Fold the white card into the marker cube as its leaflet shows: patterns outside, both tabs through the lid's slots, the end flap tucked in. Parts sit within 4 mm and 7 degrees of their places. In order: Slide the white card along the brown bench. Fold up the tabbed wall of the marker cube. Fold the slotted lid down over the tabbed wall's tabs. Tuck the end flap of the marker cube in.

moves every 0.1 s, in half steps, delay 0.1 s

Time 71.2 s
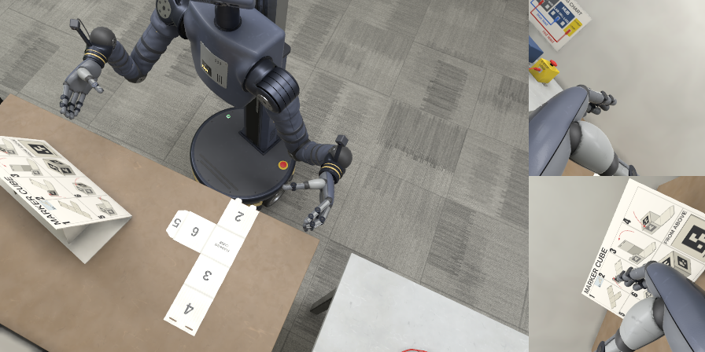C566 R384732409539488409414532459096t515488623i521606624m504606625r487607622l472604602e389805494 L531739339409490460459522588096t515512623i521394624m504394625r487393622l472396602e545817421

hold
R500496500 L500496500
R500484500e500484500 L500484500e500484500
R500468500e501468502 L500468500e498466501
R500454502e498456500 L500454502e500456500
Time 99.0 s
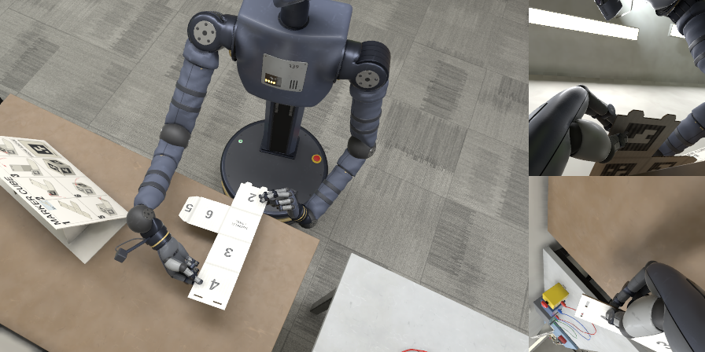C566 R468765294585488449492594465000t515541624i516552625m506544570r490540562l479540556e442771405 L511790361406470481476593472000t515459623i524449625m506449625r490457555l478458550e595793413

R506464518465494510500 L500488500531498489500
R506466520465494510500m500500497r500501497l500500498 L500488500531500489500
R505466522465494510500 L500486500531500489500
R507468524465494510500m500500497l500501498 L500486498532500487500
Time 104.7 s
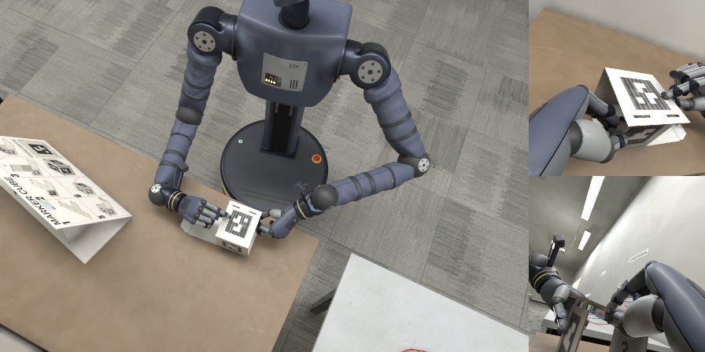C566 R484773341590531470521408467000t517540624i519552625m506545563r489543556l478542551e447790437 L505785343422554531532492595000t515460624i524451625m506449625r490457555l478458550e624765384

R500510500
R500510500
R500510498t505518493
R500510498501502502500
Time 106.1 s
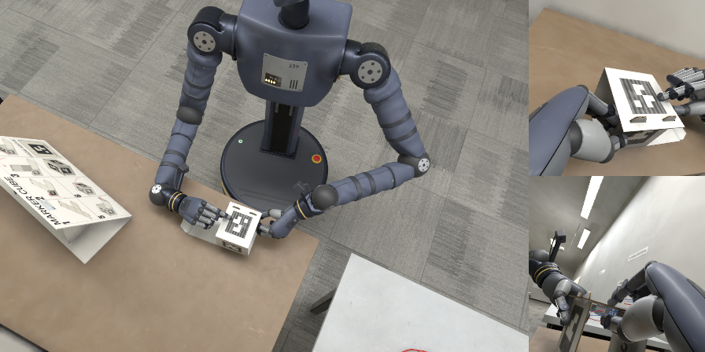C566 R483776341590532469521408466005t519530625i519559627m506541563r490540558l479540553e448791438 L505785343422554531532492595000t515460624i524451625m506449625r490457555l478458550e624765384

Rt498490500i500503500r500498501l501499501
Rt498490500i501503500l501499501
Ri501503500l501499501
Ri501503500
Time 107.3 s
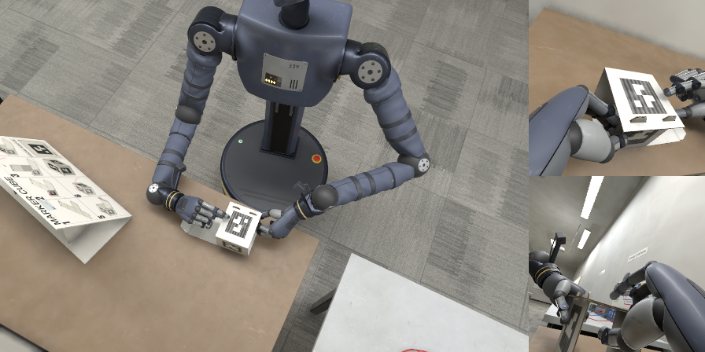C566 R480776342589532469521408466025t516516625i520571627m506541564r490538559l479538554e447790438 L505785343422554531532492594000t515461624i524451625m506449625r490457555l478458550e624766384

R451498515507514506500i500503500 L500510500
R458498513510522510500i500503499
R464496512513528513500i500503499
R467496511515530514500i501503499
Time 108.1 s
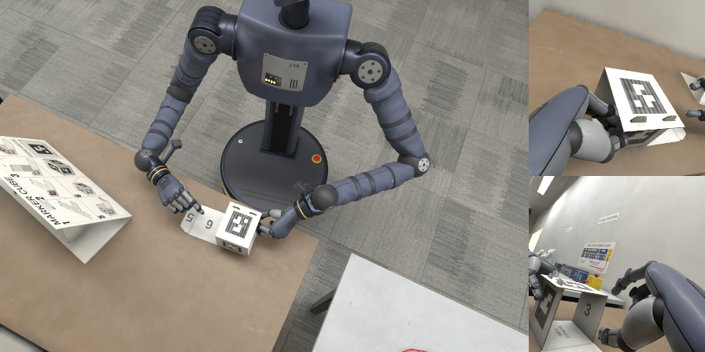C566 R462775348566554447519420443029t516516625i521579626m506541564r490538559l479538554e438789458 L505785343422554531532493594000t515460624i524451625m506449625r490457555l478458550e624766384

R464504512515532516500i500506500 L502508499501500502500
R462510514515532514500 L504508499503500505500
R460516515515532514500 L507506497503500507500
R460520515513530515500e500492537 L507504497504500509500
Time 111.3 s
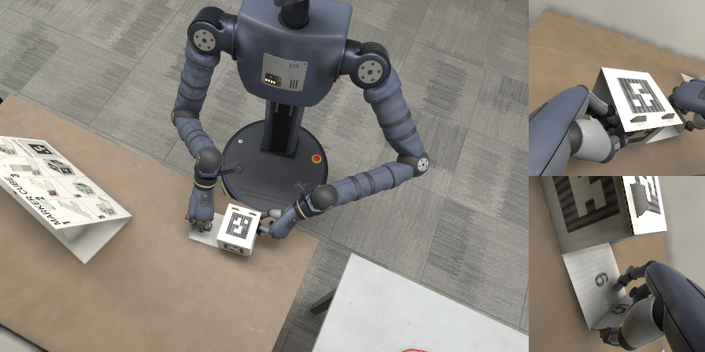C566 R461793346455589494523505403029t514519625i522584625m506541564r490538559l479538554e444788434 L505785343421554530531493595000t516461624i524450625m506450625r490457555l478458550e624766385

R516500493t501495499i499501501l500499500
R509500496498498500500t502496498i498501500
R502500500496496499500t503496498i497503500
R494500507486492499500t505499499i499502500
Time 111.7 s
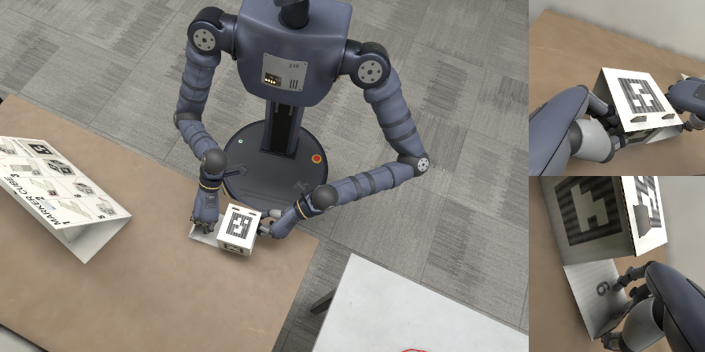C566 R463793345455589493524504403034t511513623i520585625m506541564r490538559l479537554e446788431 L505785343421554530531493595000t516461624i524450625m506450625r490457555l478458550e624766385

R489498514475488500500t506503500i501501500
R483498521470486503500t506507502 L504508501503502503500
R481498522469486503500t504506502i501499500 L508506500506500510500
R486502524467484503500t501505502 L511504496507500516500
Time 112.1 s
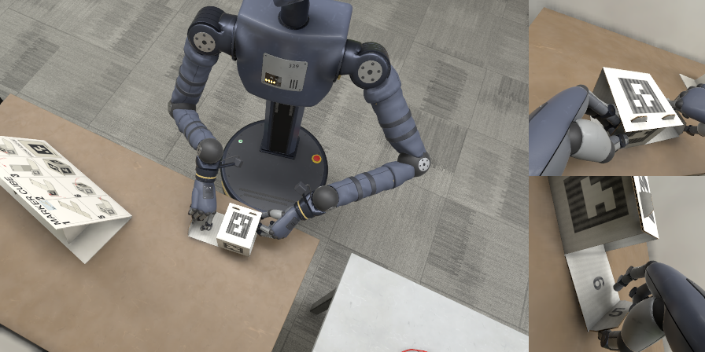C566 R461792348455585473533487406032t517516624i521586625m506541564r490538559l479537554e441789443 L505785343420551531532493594000t515461624i524450625m506450625r490457555l478458550e624766385

R495502521464484504500t499505501 L513500497508500520500
R506502520466484505500t497499500 L513498497508500518500
R515504516469484503500t497497499 L509498496507500516500e515480495
R522504509471486500500t498496499 L507498496506500512500
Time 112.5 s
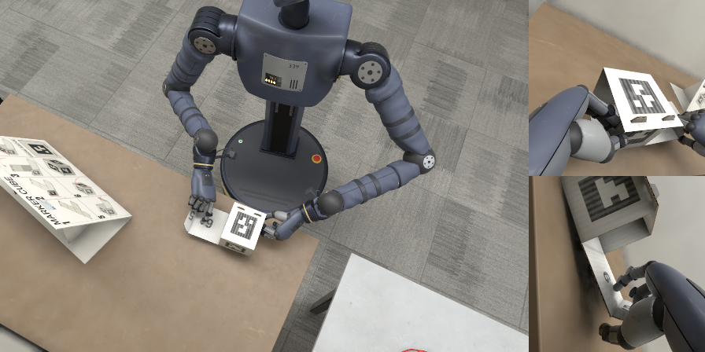C566 R461792351458574447544466417028t516519625i521585625m506541564r490538559l479537554e434788462 L507784342414539534533492594000t515461624i524451625m506450625r490457555l478458550e628764386

R530500503475490494500 L505500497504500507500
R527492500478496487500 L502500499500500502500
R516486500478502481500 L498502501497500495500
R508482502475504476500 L493502504496500489500
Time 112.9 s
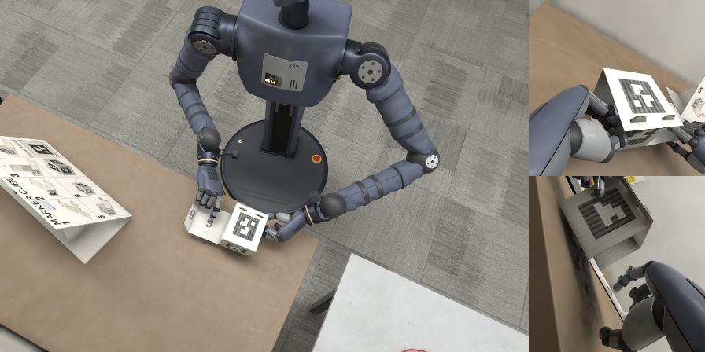C566 R466791351466565432545448428031t515516624i521585625m506541564r490538559l479537554e439788472 L508784342413535534533492594000t515461624i524450625m506450625r490457555l478458550e629761385

R499480506473504475500 L491502504495500487500
R494480507473504475500 L491504502495500485500
R494480507473504475500 L491504502497500485500
R497478505473502475500 L494506501497500487500
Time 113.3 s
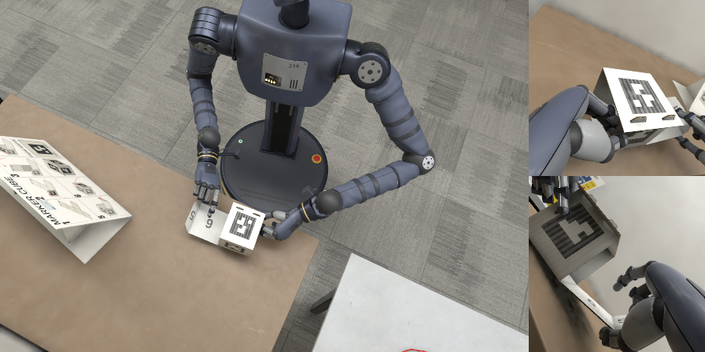C566 R467786352475555421532427439032t515516624i521585625m506541564r490538559l479537554e452790481 L506785342417545533533492594000t515461624i524451625m506450625r490457555l478458550e627764385

R500476502473502473500 L496506501496500489500
R502476500476500472500 L496508501498500491500
R502478500478500472500 L496508501498500491500
R500478498482500469500t500500501 L496510501498500491500
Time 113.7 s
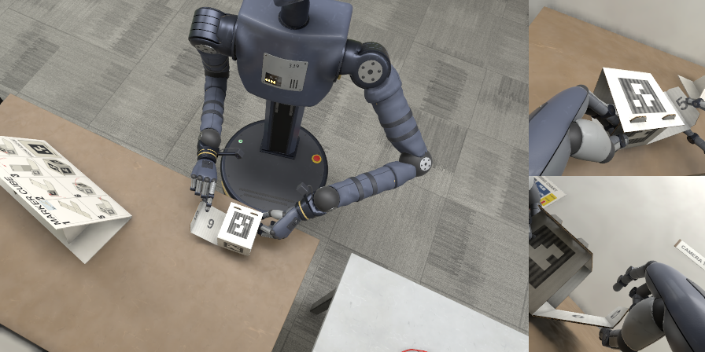C566 R467780353485543411515412455032t514516624i521585625m506541564r490538559l479537554e468791485 L505785343420551531532493594000t515461624i524451625m506450625r490457555l478458550e625765385

R501480494487500468500
R503482488494502466500t500502500 L500510500501500496500
R504484484500502465500
R506486485503502470500t501502499 Lt505461477
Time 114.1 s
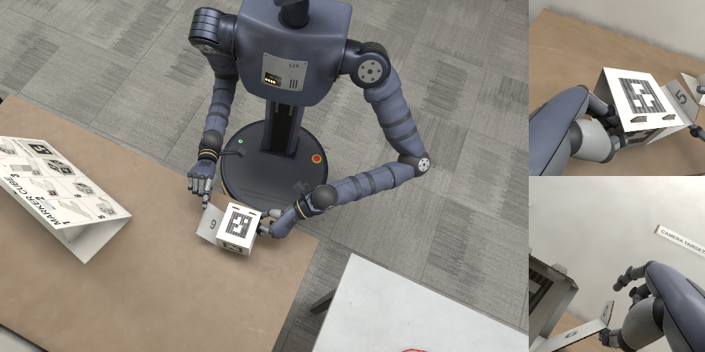C566 R468776351494538408491408462032t514516625i521585625m506541564r490538559l479537554e478791483 L505785343422554530532493595000t516461624i524451625m506450625r490457555l478458550e624765384

R503490488503502476500
R501496494t501499499
R500500498501500496500
hold
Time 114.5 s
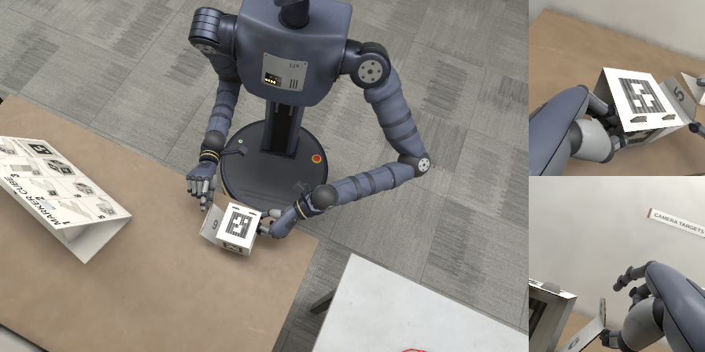C566 R469774349499540408478411461032t514516624i521585625m506541564r490538559l479537554e481792480 L505785343422554530532493595000t515461624i524451625m506450625r490457555l478458550e624765384

Rt501501500
R500502498t501503500
R503508497497500495500t501504501
R506516493494498488500t501504501
R509526488492498482500
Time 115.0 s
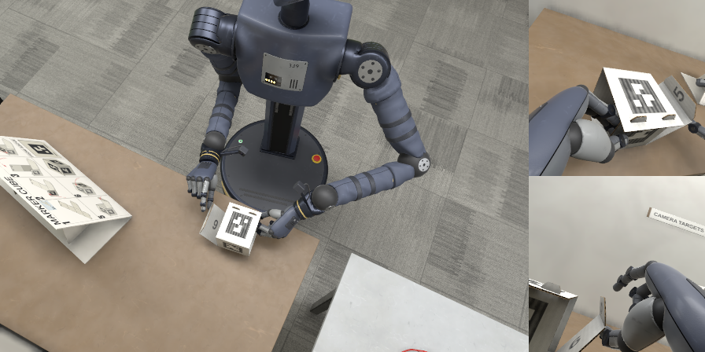C566 R469775349500539408477411462030t515518624i521585625m506541564r490538559l479537554e482792480 L505785343422554530532493595000t515461624i524451625m506450625r490457555l478458550e624765384

R509532486490496479500t500500501e515502489
R511532486491492484500t499496500e488506491
R511528488492488490500t499493500e461508493
R510522490493482494500t499492499e431510494
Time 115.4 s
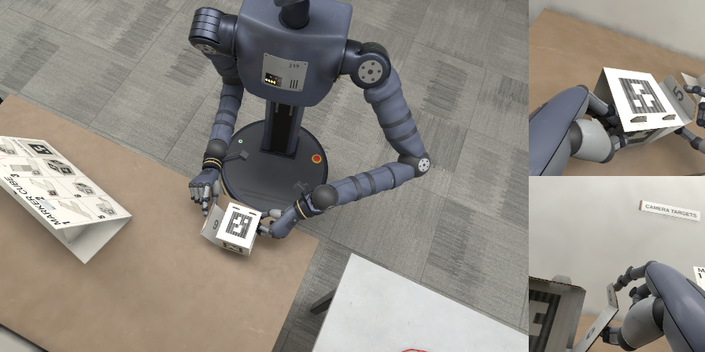C566 R471781347508533406466412466029t514519625i521585625m506541564r490538559l479537554e484792478 L505785343421554530532493595000t515461624i524451625m506450625r490457555l478458550e624765384

R508518492497476495500t500493499e414508492
R508516492499480498500t501497499
R508514494500488500500t501503500i500498500
R512506494503494507500t500505500i500497500
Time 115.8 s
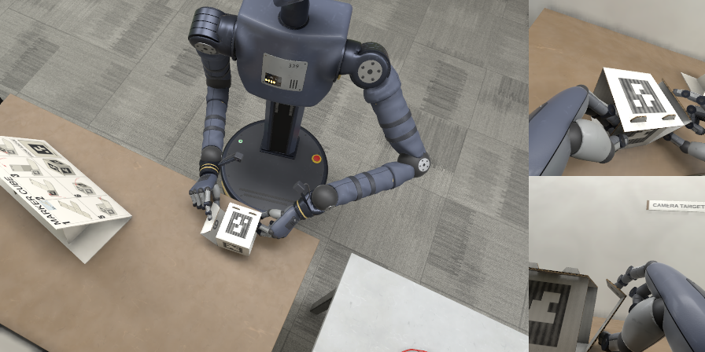C566 R474784345523529407468412465038t514510624i521586625m506541564r490538559l479537554e469794477 L505785343422554530532493595000t515461624i524451625m506450625r490457555l478458550e624765384

R514500493505498515500t501508501i500496501
R516494493507500522500t501510501i500495501
R516490493509500525500t502512500i500494500
R514490493508500520500t501510500
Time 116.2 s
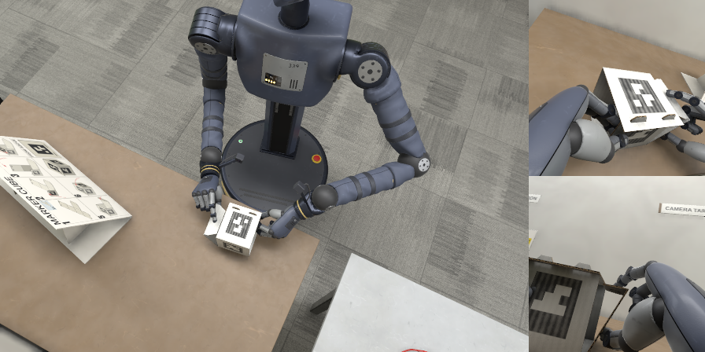C566 R476785344522534408478410462032t513517625i521586626m506541564r490538559l479537554e466794476 L505785343422554530532493595000t515461624i524451625m506450625r490457555l478458550e624765384

R510492494505500515500t501504500i499497500
R505496497502500509500i498498499
R502498499
hold
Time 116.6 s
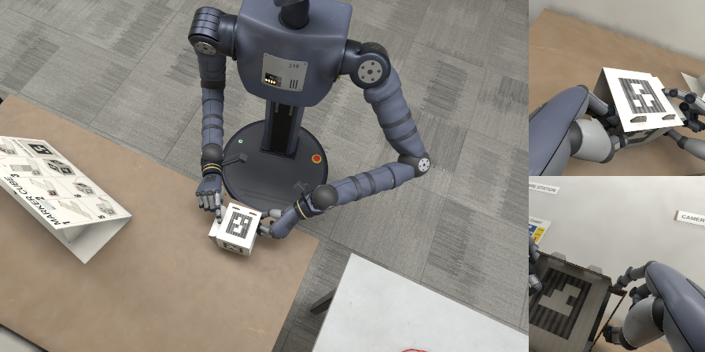C566 R478783343517540410489410458026t511521625i521585626m506541564r490538559l479537554e465794475 L505785343422554530532493595000t515461624i524451625m506450625r490457555l478458550e624765384

hold
hold
R500496500502500499500t502502500i501501501
R501490502t501501500i501500500
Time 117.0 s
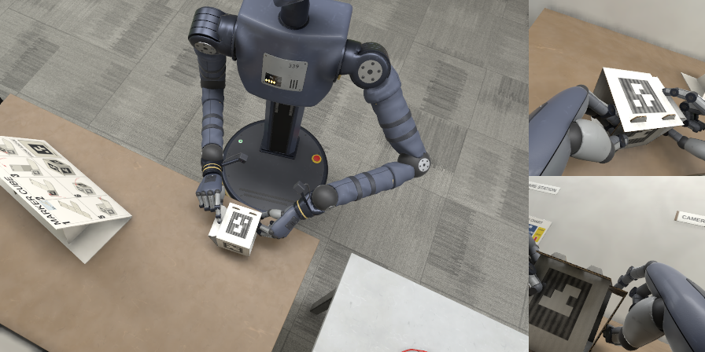C566 R478783343517540410489410458027t511520625i520585625m506541564r490538559l479537554e465794475 L505785343422554530532493595000t515461624i524451625m506450625r490457555l478458550e624765384

R503486503504500499500t500499500i500500499
R504486501t500497500i500502500
R507490497502500500500t500497500
R511494496t501498500i499500500
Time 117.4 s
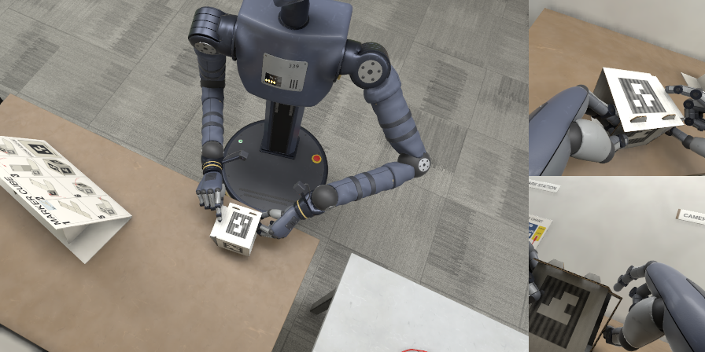C566 R479781344517542411489411456029t510519625i520586625m506541564r490538559l479537554e465794475 L505785343422554530532493595000t515461624i524451625m506450625r490457555l478458550e624765384

R511496496501500502500i499496500
R511498496i499495500
R512498494501500502500
R513498495t504500501
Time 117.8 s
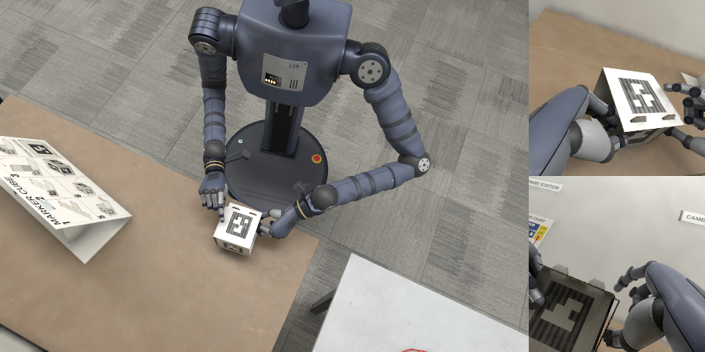C566 R481780344517543411490411455031t507516624i520584625m506541564r490538559l479537554e466794474 L505785343422554530532493595000t515461624i524451625m506450625r490457555l478458550e624765384

Rt506501501
R507500497500500500500t507501501
Rt508502500
Rt508502500
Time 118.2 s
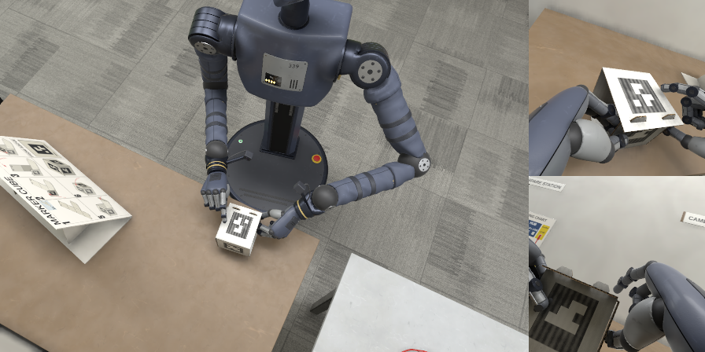C566 R482779343516544411491411455031t506516625i519582625m506541564r490538559l479537554e467794474 L505785343422554530532493595000t515461624i524451625m506450625r490457555l478458550e624765384

Rt509502500
hold
Rt509503501 L500500498500500500500
Rt510503501
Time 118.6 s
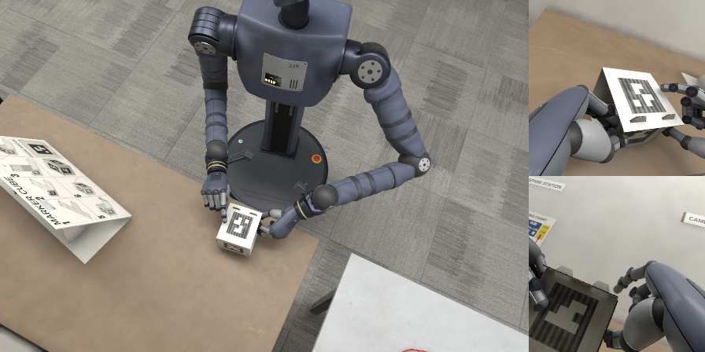C566 R482779343516544411491411455030t508516624i519582625m506541564r490538559l479537554e467794474 L505785343422554530532493595000t515461624i524451625m506450625r490457555l478458550e624765384

hold
Rt509502500
hold
L500500500
hold
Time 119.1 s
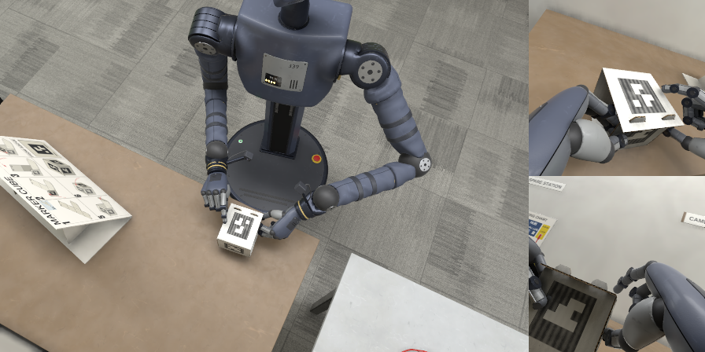C566 R483779343516544412491411455030t510517624i519582625m506541564r490538559l479537554e467794474 L506785342422554530531493595000t514461624i524451625m506450625r490457555l478458550e625765384

hold
hold
R495498503t507502501 L493506504t504469485i495514493m498516490
R488496506 L490510506t501489496i498505498m499506497
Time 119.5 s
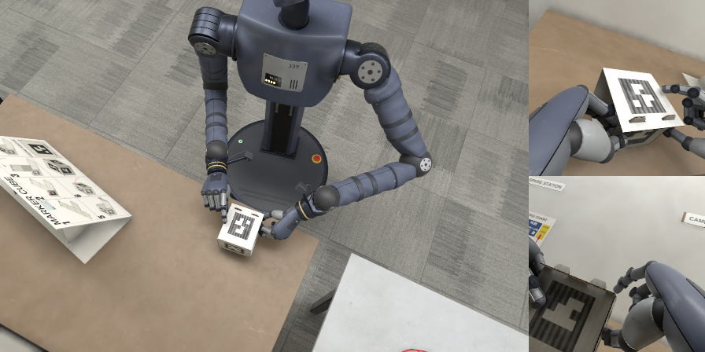C566 R482779343516544412491411455029t512517625i519582625m506541564r490538559l479537554e467794474 L506785342422554530531493595000t514461624i524451625m506450625r490457555l478458550e625765384

R475492511 Lt500501500i499499500m500499500
R463486516498502500500t504502500 Lt499501499i498497500m500498500
R455478525497506505500t498497500i499500500m500500502r500500502l500500501 L501506502t499502500i500496500m500497500
R453468534494508509500t497493499i498500500m500501505l500501503 L511500498t500503500i500496500m500496500
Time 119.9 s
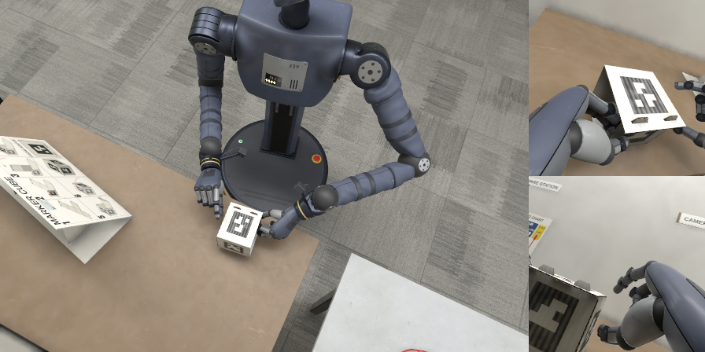C566 R476777346515543411491411455028t518518625i519582625m506541564r490538559l479537554e463794476 L505786342422554530531493595001t515464624i524449625m506447625r490457555l478458550e624765384

R453460543493510511500t497494499i497499500m501502507r500501504l501500503 L528496492t500511500i500486500m500486500r500501504l501502504
R455456545493512511500t499497499i497499500m501502507 L544492488499500498500t500518500i500481500m500480500l501503504
R457458543493512513500m500502505l501500501 L557484484495498495500t500520500i500480500m500478500r500502506l500501504
R462462539491512512500r500501502l500501501 L567472485489496493500t500513500i499484500r500501503l500500502
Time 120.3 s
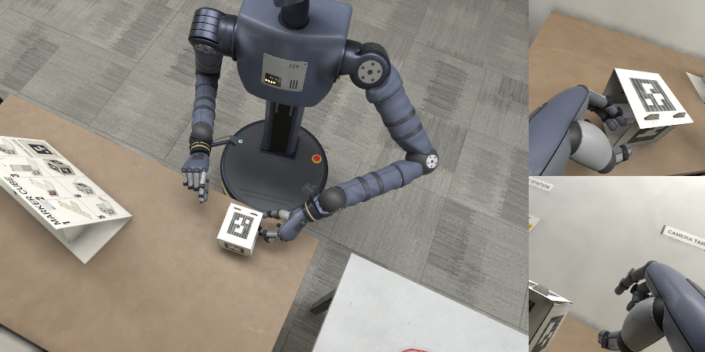C566 R466768355504540408495408460034t515512624i516581625m507542572r490539563l479537557e460791484 L512785341422556530531493595031t514477624i524432625m506430625r490458559l478460554e629762385

R471470528494508509500 L573458486482494488500l500500502
R481480518497506505500m500500501l500501501 L576450489479494485500r500500502
R491492510m500500501r500501501l500501501 L573448488477492484500l500500502
Rr500501501 L566450491479492485500r500500502
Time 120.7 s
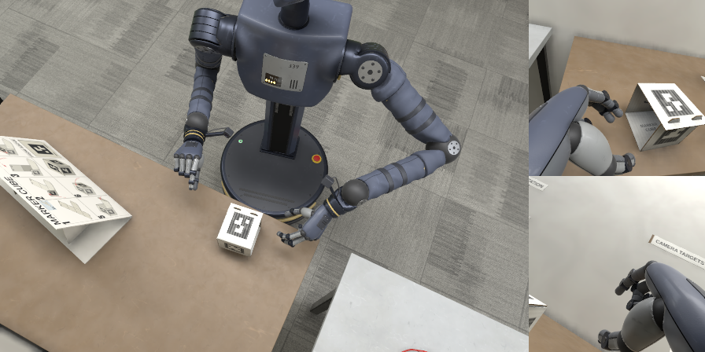C566 R460762361497536407499407464035t515512624i515581625m506543574r490539565l479539559e460788490 L529776337427566517526504596052t514487624i524420625m506420625r490459563l478460556e641751389

Rr500501501l500500501 L551462493482494488500r500500502l501500502
R499500498r500500501 L532476495488496491500r500500502
L515490497r500500502
Ll500500501
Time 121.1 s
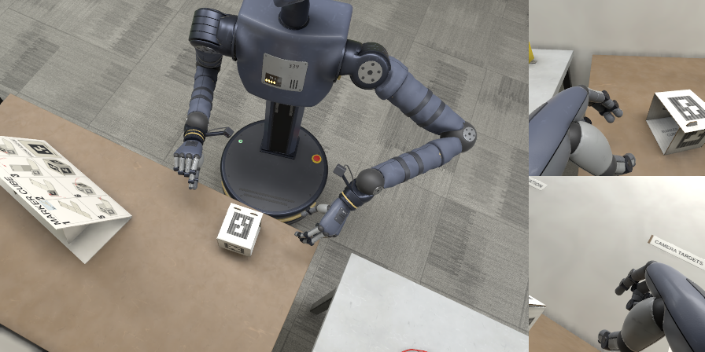C566 R460762361497536407499407464035t515512624i515581625m506543574r490540566l478539560e460788491 L539769335432573506523513596052t514487624i523420625m506420625r490459565l479460559e648742394

hold
hold
hold
hold
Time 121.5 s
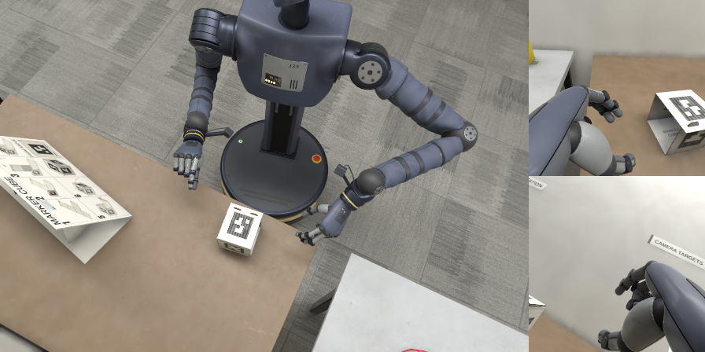C566 R460762361497536407499407464035t515512624i515581625m506543574r490540566l478539560e460788491 L539769335432573506523513596052t514487624i523420625m506420625r490459566l478460559e648741394

hold
hold
hold
hold
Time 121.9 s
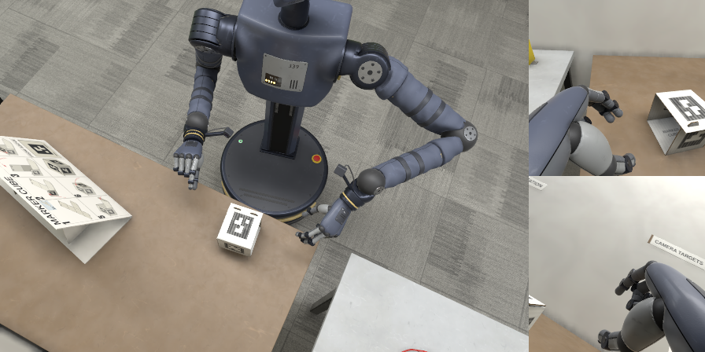C566 R460762361497536407499407464035t515512624i515581625m506543574r490540566l478539560e460788491 L539769335432573506523513596052t514487624i523420625m506420625r490459566l478460559e648741394

done
